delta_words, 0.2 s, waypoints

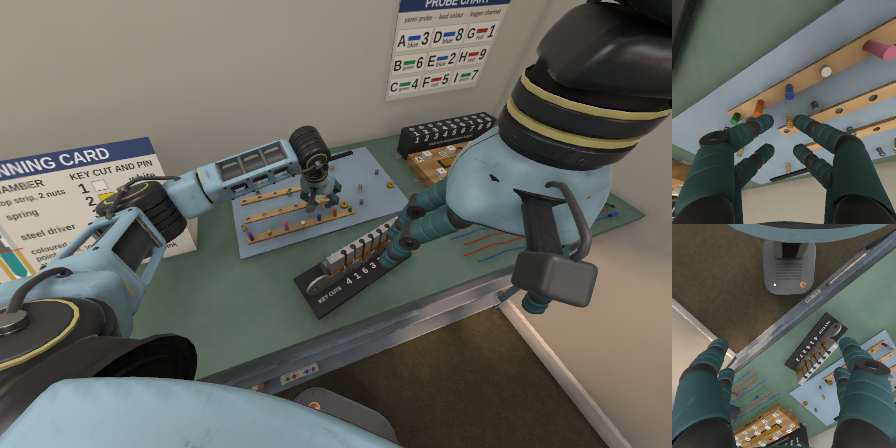R 120 208 122, 0 100 0, -94 0 34, 112, tips 19 -66 131, 19 66 131, -19 66 131, -19 -66 131. L -40 487 495, 6 94 34, -98 0 18, 19, tips 19 17 130, 19 -18 130, -19 -18 130, -19 18 130. Base. Head 20 50. Camera 573, 0 77 64, 100 0 0

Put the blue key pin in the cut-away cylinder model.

R right 0 tipaway 0 L left 7 down 24 near 4 tipright 1 close 8t500500500i500504499m500504499r500496499 B500500500
